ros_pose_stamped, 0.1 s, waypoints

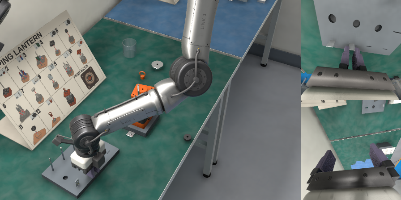R 576 -150 359, 0 0 -100, 0 100 0, 94. L 461 81 48, 1 -1 -100, -100 9 -1, 13. Base. Camera 1008 584 1046, -63 -34 -70, -47 88 -1
right_pose: {position: {x: 0.5761, y: -0.1499, z: 0.3589}, orientation: {x: 0.000, y: 1.000, z: 0.000, w: 0.000}}
right_gripper: {position: 0.0940}
left_pose: {position: {x: 0.4609, y: 0.0812, z: 0.0476}, orientation: {x: 0.674, y: -0.739, z: 0.004, w: 0.000}}
left_gripper: {position: 0.0127}
base: {forward: 0.0000, left: 0.0000, turn_left: 0.000}

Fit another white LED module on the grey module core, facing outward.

right_pose: {position: {x: 0.5758, y: -0.1499, z: 0.3586}, orientation: {x: 0.000, y: 1.000, z: 0.000, w: 0.000}}
left_pose: {position: {x: 0.4609, y: 0.0812, z: 0.0556}, orientation: {x: 0.672, y: -0.741, z: 0.000, w: -0.001}}
left_gripper: {position: 0.0000}
base: {forward: -0.0006, left: 0.0000, turn_left: 0.000}
